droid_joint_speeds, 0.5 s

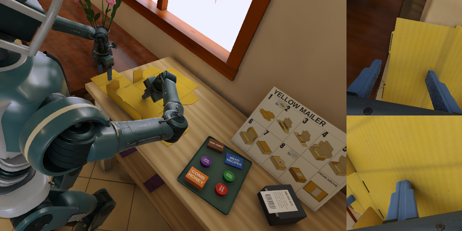R joints 70 16 -83 64 -82 62 -136, 540 23 16, -4 53 -85, -9 -84 -53, 0. L joints 78 52 -94 90 -93 74 -143, 489 274 12, 0 -9 -100, -2 -100 9, 69. Torso joints 360. Base. Camera -77 -538 773, 60 36 -71, 66 -73 18

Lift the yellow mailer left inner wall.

[0.00, 0.00, 0.00, 0.01, 0.00, 0.00, 0.00, 1.00, 0.03, -0.04, 0.02, 0.05, -0.01, 0.04, 0.10, 0.36, 0.000, 0.000, 0.001, 0.002]
